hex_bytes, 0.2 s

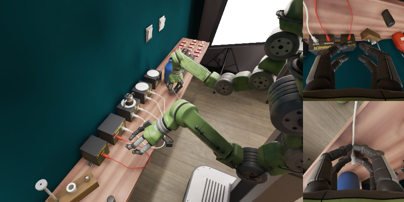R 166 752 922, 1 100 0, -93 1 -37, 0, tips 18 -9 143, 18 5 142, -18 11 144, -18 -12 144. L -62 600 393, -71 70 -3, -19 -23 -96, 26, tips 19 21 146, 18 -21 147, -18 -21 146, -18 20 147. Base. Camera 766, 1 68 74, 100 -2 0

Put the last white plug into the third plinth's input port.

7ED8136AD7EC80D6DAFFF8008008008008008008008008008008008007FE7FB802800800800CB4800800800800800800800800800800800800800800800
